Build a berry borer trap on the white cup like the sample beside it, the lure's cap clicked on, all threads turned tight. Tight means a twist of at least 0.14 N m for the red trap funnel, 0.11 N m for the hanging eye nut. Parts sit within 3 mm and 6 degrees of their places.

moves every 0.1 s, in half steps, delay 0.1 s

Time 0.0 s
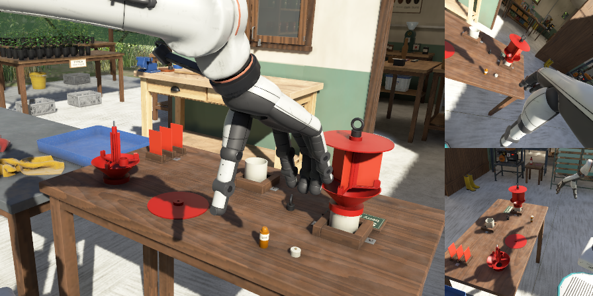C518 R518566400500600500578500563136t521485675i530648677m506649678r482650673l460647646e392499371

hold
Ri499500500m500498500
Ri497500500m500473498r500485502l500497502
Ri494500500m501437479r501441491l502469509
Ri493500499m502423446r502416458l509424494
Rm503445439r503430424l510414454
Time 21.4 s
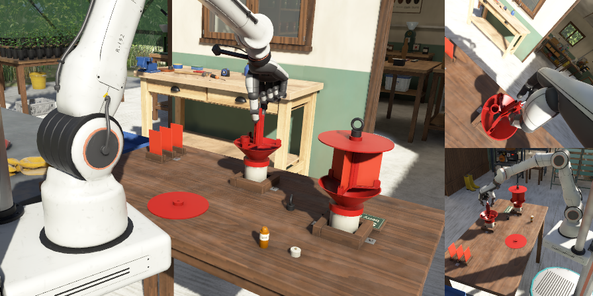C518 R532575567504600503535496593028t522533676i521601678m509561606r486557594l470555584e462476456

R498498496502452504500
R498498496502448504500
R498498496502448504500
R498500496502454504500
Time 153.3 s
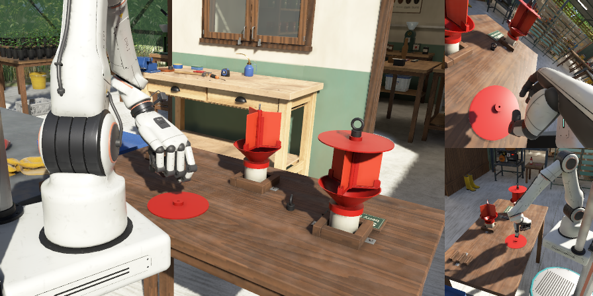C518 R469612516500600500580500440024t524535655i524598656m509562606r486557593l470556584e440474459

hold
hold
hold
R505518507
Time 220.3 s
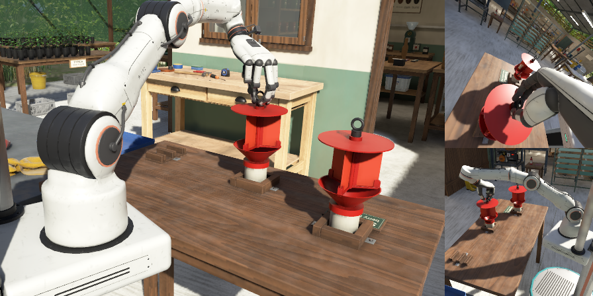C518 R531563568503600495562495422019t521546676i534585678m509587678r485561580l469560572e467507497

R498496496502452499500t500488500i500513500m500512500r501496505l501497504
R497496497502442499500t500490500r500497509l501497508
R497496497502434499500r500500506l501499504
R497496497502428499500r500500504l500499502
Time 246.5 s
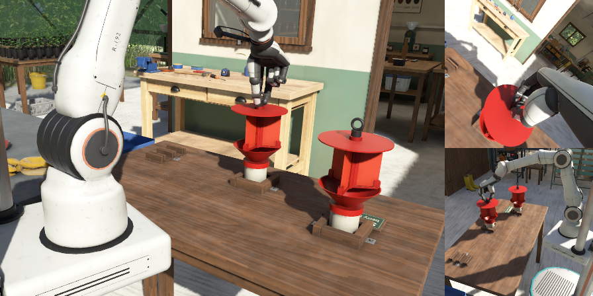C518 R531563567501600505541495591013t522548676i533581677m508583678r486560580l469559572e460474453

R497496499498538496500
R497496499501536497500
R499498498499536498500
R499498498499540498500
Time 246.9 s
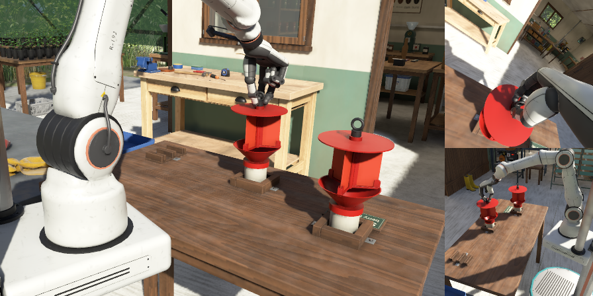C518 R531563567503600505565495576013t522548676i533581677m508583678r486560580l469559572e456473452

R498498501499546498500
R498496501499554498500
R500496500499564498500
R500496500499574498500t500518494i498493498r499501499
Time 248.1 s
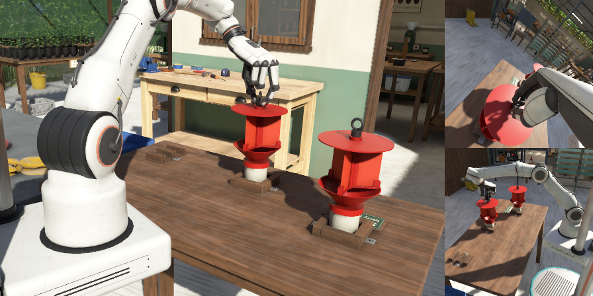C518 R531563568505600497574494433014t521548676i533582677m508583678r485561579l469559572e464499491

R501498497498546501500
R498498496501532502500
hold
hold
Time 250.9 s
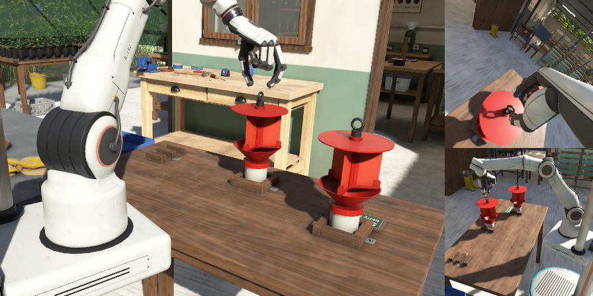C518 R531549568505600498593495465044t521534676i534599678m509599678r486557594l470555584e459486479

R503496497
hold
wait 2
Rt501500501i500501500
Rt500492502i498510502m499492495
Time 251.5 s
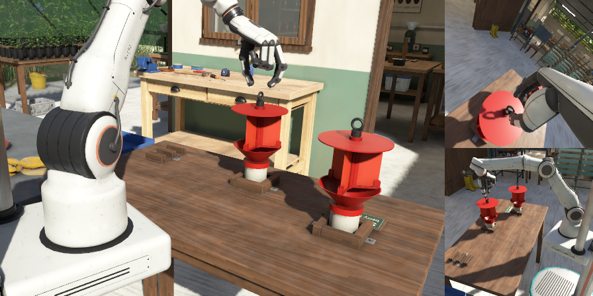C518 R531549568505600498593495465044t521534676i534599678m509599678r486557594l470555584e459486479

Rt500476503i495527503m498472475
Rt501466501i494539500m499464451
Rt501465498i492536496m501474439
Rt501472496i492522495m502490460
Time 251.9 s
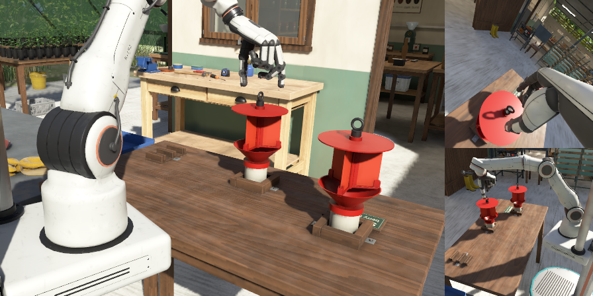C518 R531549568505600498593495465079t522500678i527639679m508562628r486557594l470555584e459486479

Rt500484497m501500480
Ri497503499m500501493
hold
R498498496500494500500t500505501i500490502
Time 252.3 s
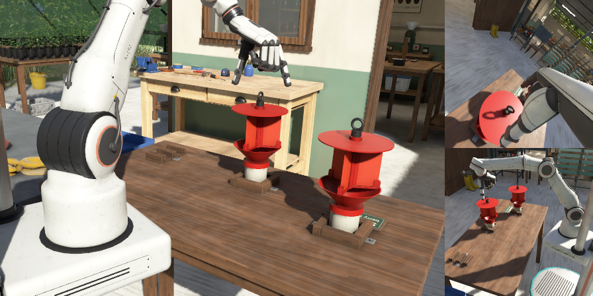C518 R531549568505600498593495465100t522485675i522649676m509562607r486557594l470555584e459486479

R498498496500472500500t500510501i500488502
R500498496500448500500t500515501i500490501
R499498494502434499500t500513500i500491500
R498500495502426499500t500512500i500489500
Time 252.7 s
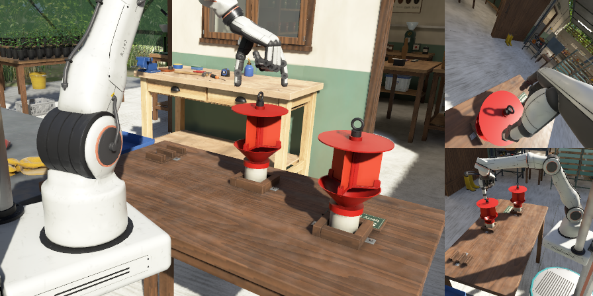C518 R532550568505600498599495491080t522498677i522636678m509562606r486557594l470555584e457482472

R498502495502422499500t500512500i500489500
R500502496503424501500t500513500i500489500
R499500494503430501500t500512500i500489500
R499498494504440500500t500510500i500489500
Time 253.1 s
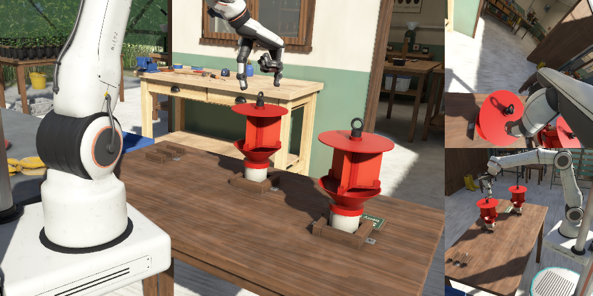C518 R531551567504600501588496547058t522513677i522621678m509562606r486557594l470555584e454474457

R500498496504446500500t500510500i500489500
R502498495503452501500t499509500i499488500
R502500495503456501500t500509500i500488500
R500500496503458501500t500509500i500494500
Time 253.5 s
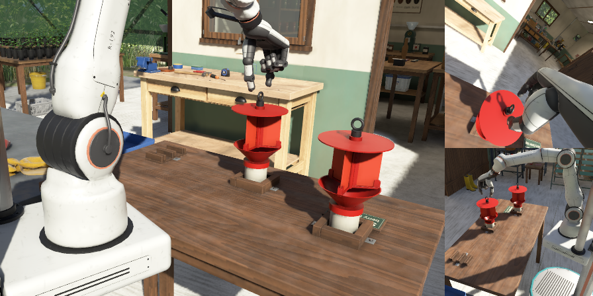C518 R531551567504600503563495577038t521525677i521607678m509562606r486557594l470555584e455473451

R500500496503458501500t500509500i500494500
R500500496501456502500t500501499i500495499m500500499
R502502495501454502500t500507499i501487498m500500496r500500497l500500498
R501500497502450504500t500499500i500499500m499500500r500499500l500500501
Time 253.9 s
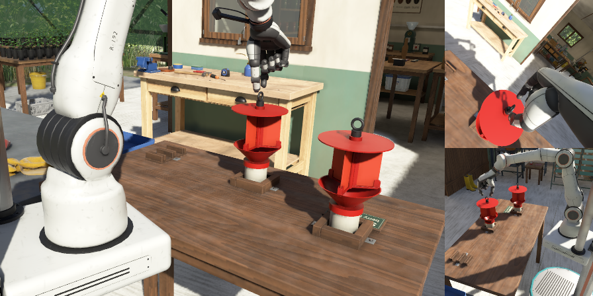C518 R531551567503600504530495595025t521533676i522597677m509562604r486557593l470555584e459474452

R501500497502446504500t500508499i500494499m500500499r500500499l500500499
R501500497501442502500t500499501i499504501m500500502r500500502l500500501
R501502497501436502500
R501502497502430504500m500500502r500500501
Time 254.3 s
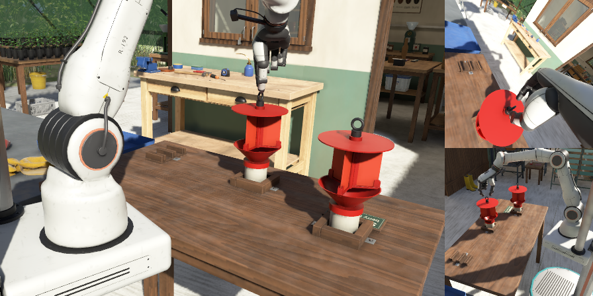C518 R531551567501600505486495599023t521535677i522597678m509562604r486557594l469555584e469479458

R501504497500426504500
R500506496499424503500
R500518496499424503500
R499528498497430503500
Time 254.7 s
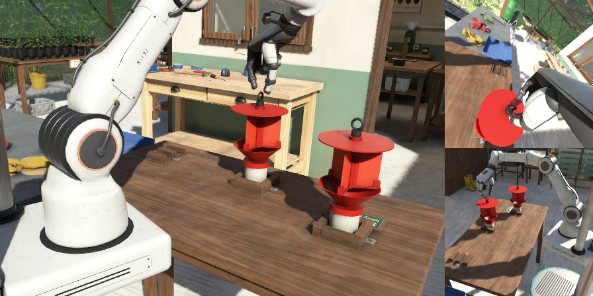C518 R531553567498600505440495580024t521534677i522598678m509561605r486557594l469555584e480488467

R499530498497442503500
R497524499497458503500
R497512497497476503500
R497506497497490503500
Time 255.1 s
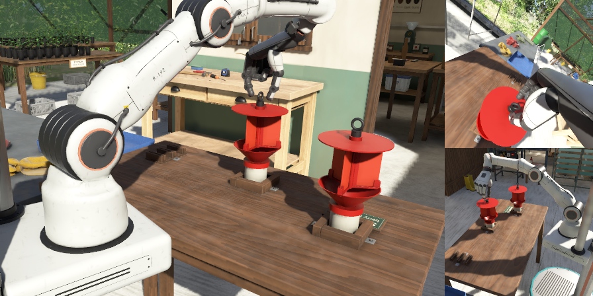C518 R531558567496600504414495551024t521534677i522598678m509561605r486557594l469555584e491505479

hold
hold
hold
hold
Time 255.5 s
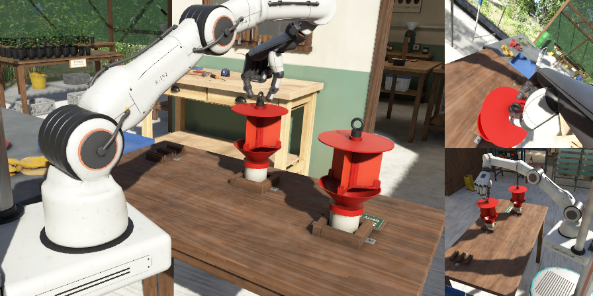C518 R531559567495600503413494549024t521534677i522598678m509561605r486557594l469555584e493509481

hold
hold
R498500496
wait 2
Rt500503500i500499500
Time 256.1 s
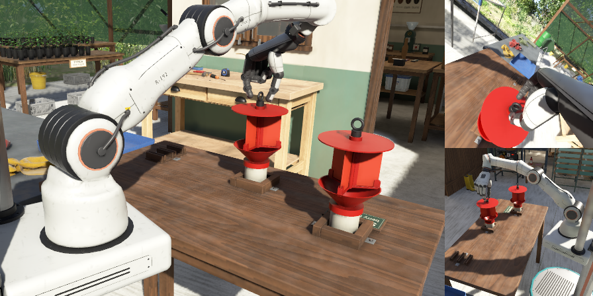C518 R531559567495600502413494549024t521534677i522598678m509561605r486557594l469555584e493510481

Rt500508500i500493500
Rt500513500i501488500
Rt500513500i501487500
Rt500512500i501487500
Rt500505498i500494498m500500499r500500499
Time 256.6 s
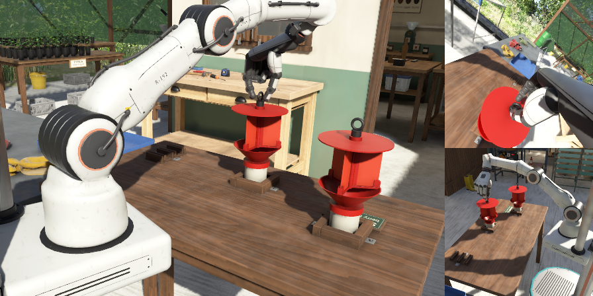C518 R531559567495600502413494549005t522548677i523586679m509562606r486557594l469555584e493509481

Rt501518494i502482494m500500496r500501497l501501497
Rt500500499i500499500m500501500r500500501l501500500
Rt501510497i502490497m500500499r500500499l501500499
Rt502519493i504480492m500500496r500500496l500500497
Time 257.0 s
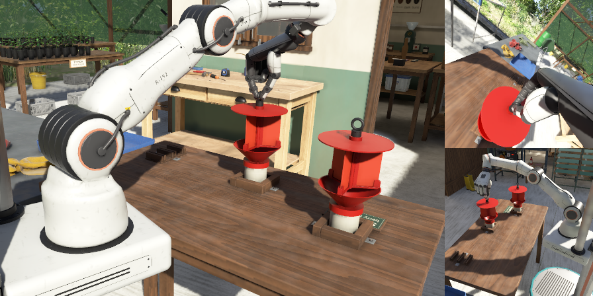C518 R531559567495600502413494549000t522558674i524575676m509562603r486557592l470556583e493510481

Rt503527489i505473487r500500496l501500496
R498496496500512500500t502521491i503480490m500500495r500500496l501501496
R498494496502532499500t502516494i501486494m500500496r500500496l501501497
R498494496501548497500t501509497i500493497m500500496l501501497
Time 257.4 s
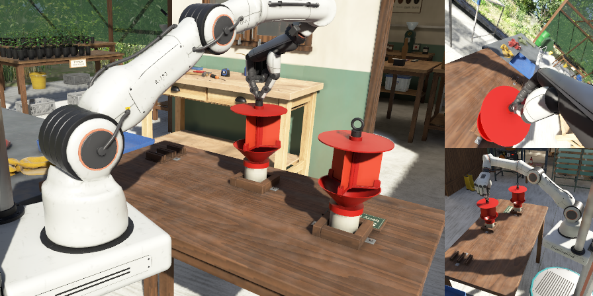C518 R531559567494600502415494552000t522561674i526571675m509562599r486557589l470556580e492508480

R500494496501558497500t501505498i499496498m500500496r500501496l500501497
R498494496502566499500t502506498i500495498m500500496r500501496l500501497
R498494496504574498500t503507498i501493498m500500496r499501496l500501497
R498494496503576497500t503509497m500500496r499501496l500501497
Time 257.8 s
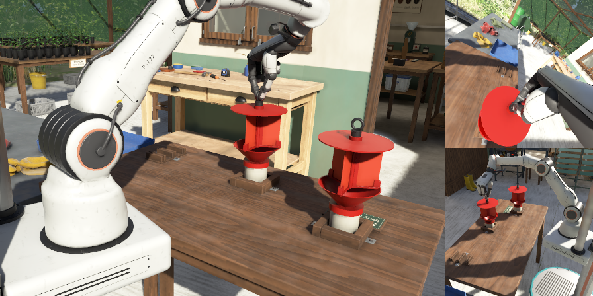C518 R531560567496600503444495582000t521560674i524572675m509562594r486558584l470558576e483491469

R497494497503574497500m500501497r499501497
R497494499503570497500t503507498i501495498m500501497r500502498l500501498
R497494499503562497500t503505499i501496499m500502498r500502499
R497494499503556497500t503504499i500498499m500501499r500502499
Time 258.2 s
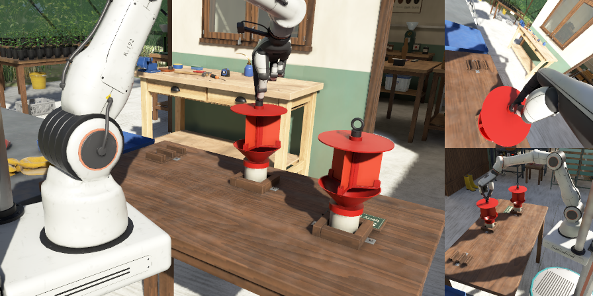C518 R531560567498600505501495600000t521559674i524572676m509563589r486559580l469559572e466477456

R498494496501552497500t503503499i500499499r499502499
R499494498500546496500t503501500i499501500
R498494501500542496500i500501500m500500501r500501500l500500501
R497494499501538497500t504503500i500499500r500500501
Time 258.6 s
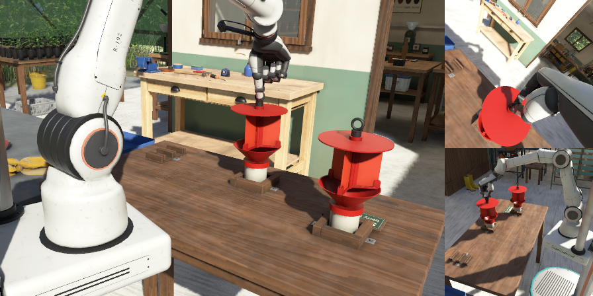C518 R532560567501600505534495594000t520558675i524573676m509564589r485561579l469559572e460475453

R497494497501536497500
R499496498499536498500l501500500
R497496499499538498500t505502500i500499500
R499496498501538497500t504500500i499501500m500499502r500500501l501499501
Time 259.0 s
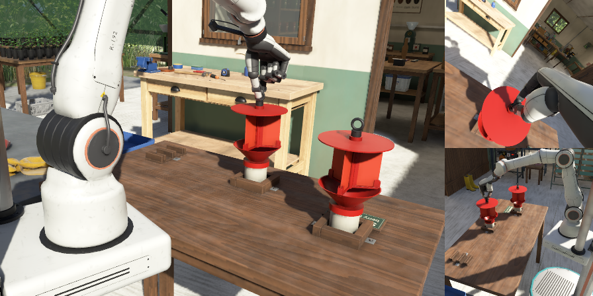C518 R531559567502600504559495581000t519557675i524575677m509564590r486561580l468559573e457473452

R499496498501534497500t504499500m500499504r500499503l501498503
R499496498499532498500i499502500m500498505r500498504l501498504
R499496498499532498500t505499501m500499505r500498505l501499504
R499494498499532498500t506501500i500501500m500499505r500499504l501499504
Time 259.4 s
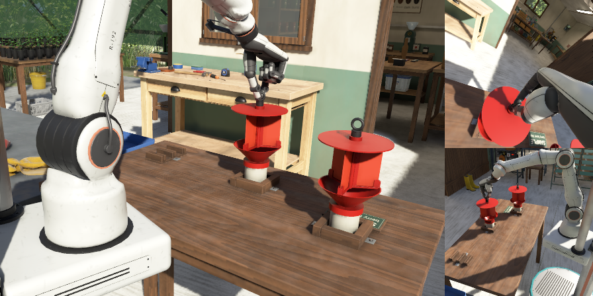C518 R531559567504600504578495563000t517555676i523575677m509563594r486559583l469558575e455473453

R499494498499532498500t507504499i500499500m500500502r500500502l501500502
R500496500499534498500m500500499r500501499l501500499
R500494500499534498500t505503499i500497499m500501497r500501497l500501498
R499494498500532500500m500501497l500501497
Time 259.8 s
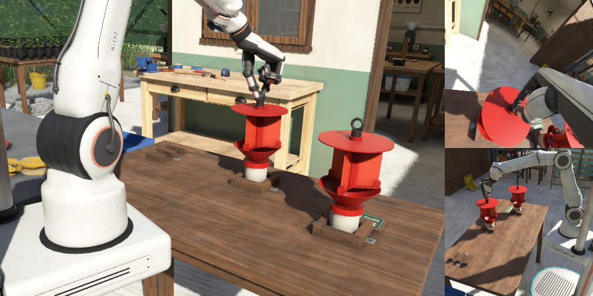C518 R531559568505600502592495539000t516555675i524575677m509562596r486559586l470557578e455475458

R498496496500532500500t506503500i500498500r500500498
R498494496499534498500t507505499i500498499m500500498
R499494498499534498500t507506499i500497499m500500498r499501498l501501499
R499496498500532500500t508504499i500499499
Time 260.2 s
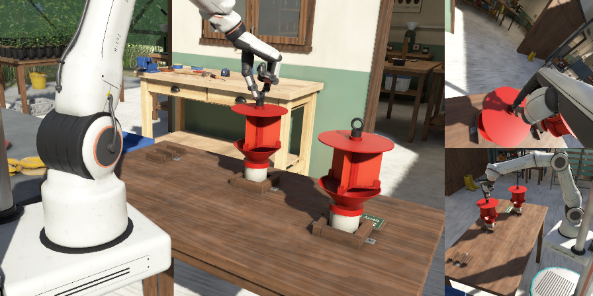C518 R531559567505600502598494519000t514554676i524575677m509563594r486559583l469558575e455476462

R501496497500532500500t508503500l501500500
R500496496498534501500m500500501r500499501
R499496498498534501500t509505500i499498500l501499501
R499496498498528501500t510506499i500497499m500499500r500500499
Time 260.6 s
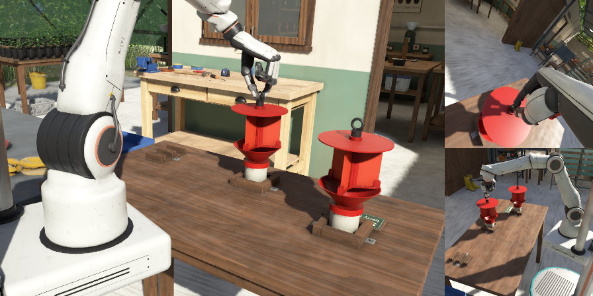C518 R532559567505600500600495492000t512553675i524575677m509563593r486559583l469558575e457481471

Rm500500498l500500499
Rt511504500i500499500m500500499
Rt511503500i499500500m500500501r500500501l501500500
R498496496500502500500i499501500m500499503r500500502l501499502
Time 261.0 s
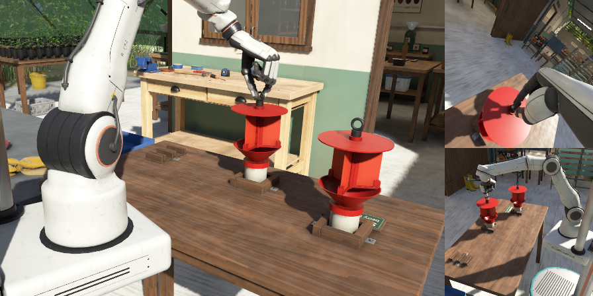C518 R532559568505600499598495483000t511554675i525575677m509563592r486560582l469558575e457482473

Rt511502500m500499504r500499503l501499503
Ri499502501m500500504r500499504l501499503
Ri499501500m500500504l501499503
Rt511504500i499499500m500500502
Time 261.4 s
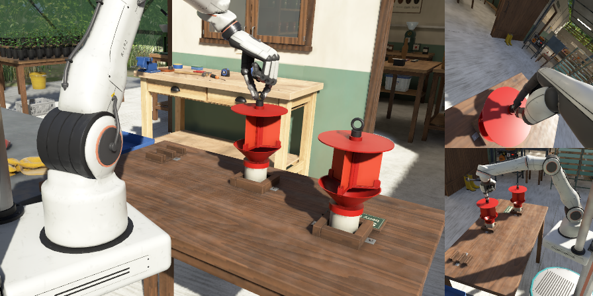C518 R531559568506600500598494483000t511553675i525575677m509562596r486559585l470557577e457482472

R500494496i499500500m500500499r500500499l500501500
Ri499499500l500501499
Rt511504500i499500500
R500494496t511503500i499501500
Ri499502500m500500501r500500501
R500494496500500500500t511502501m500500502l501500501
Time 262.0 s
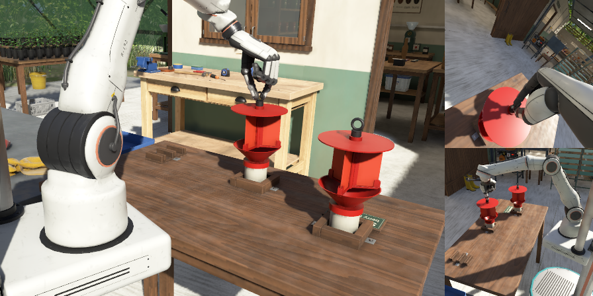C518 R532559568505600500598495483000t511553675i524575677m509562597r486558586l469557578e457482472

R498494496500484500500t510496501i498508501m500500503r500500503l501499502
R498492496498466501500t509484502i497521502m499500505r500498504l500500502
R499476494500468500500t508475501i498526501m500499505r500498505l500500504
R502458495500484500500t504478500i498524500m500499505r500499504l500500502
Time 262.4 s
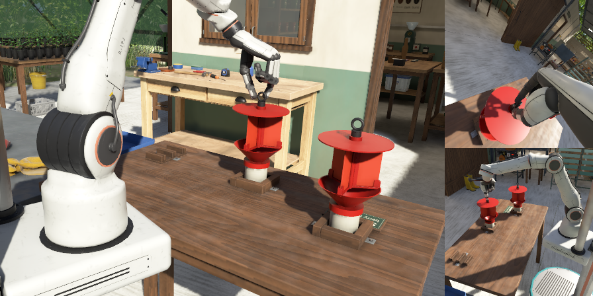C518 R531558567505600500600495500011t519543677i522588679m509562601r486557590l469556580e456480469

R498450496500492500500m500500503r500500503l500500502
R498448495t501495500l500499502
R489446481500506500500i500502500
R478446466500516500500l501499501
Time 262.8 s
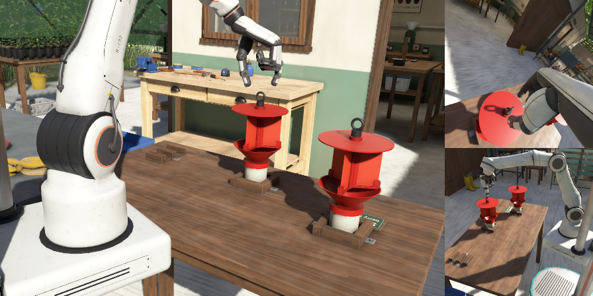C518 R531548567505600500600495505038t521526677i521607678m509562605r486557593l469556583e455478465

R472446456500522500500l501500501
R469450450500526500500
R474460457500522500500
R479472468498516501500
